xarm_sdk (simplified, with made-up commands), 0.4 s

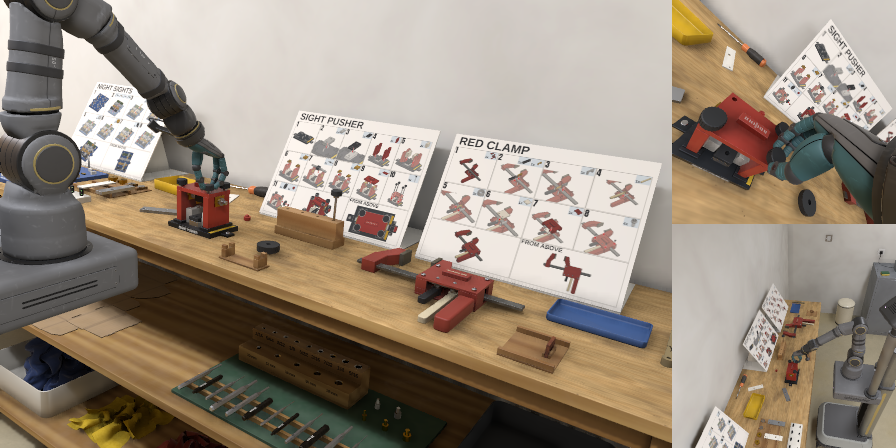R 447 12 119, 0 0 -100, 98 -21 0, 16, tips 12 25 104, 20 54 105, 5 54 105. Base. Camera -444 -924 422, 80 53 -28, 57 -82 7
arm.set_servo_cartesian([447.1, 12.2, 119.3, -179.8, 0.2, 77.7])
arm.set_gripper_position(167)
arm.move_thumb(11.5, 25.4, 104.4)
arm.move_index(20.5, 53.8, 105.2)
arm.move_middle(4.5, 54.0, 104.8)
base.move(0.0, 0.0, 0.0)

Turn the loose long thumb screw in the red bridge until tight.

arm.set_servo_cartesian([448.2, 11.2, 120.3, -180.2, 0.1, 35.1])
arm.set_gripper_position(10)
arm.move_thumb(15.0, 45.5, 97.4)
arm.move_index(18.5, 43.7, 102.0)
arm.move_middle(4.6, 46.8, 101.9)
base.move(-0.1, 0.3, 0.0)
